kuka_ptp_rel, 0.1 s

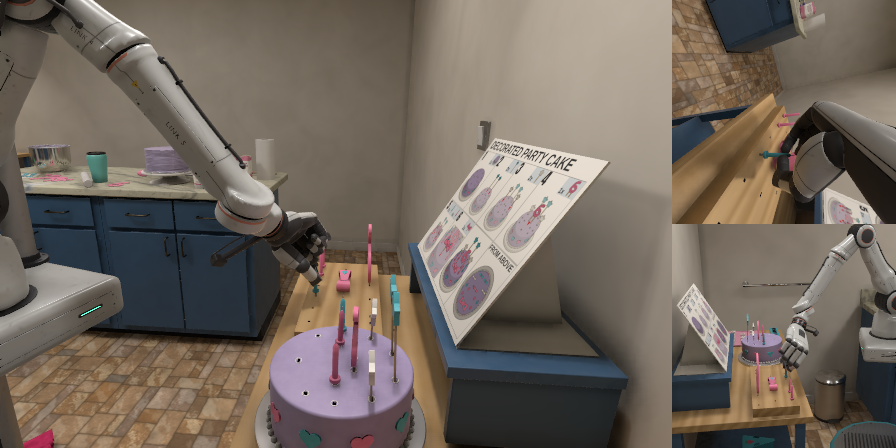R joints -27 25 120 -72 -47 9, 528 401 944, 52 33 -79, -44 89 8, 0, tips 25 52 155, 26 78 157, 9 62 101, -14 58 90, -30 56 81. Torso joints 571. Camera 827 -350 1306, -32 91 -28, 94 33 2

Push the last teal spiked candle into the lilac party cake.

PTP_REL {A1 -0.05, A2 -1.08, A3 0.02, A4 -1.24, A5 0.11, A6 1.60}
GRIP(0.3)
SET_middle({middle_x 0.1, middle_y 0.1, middle_z -1.0})
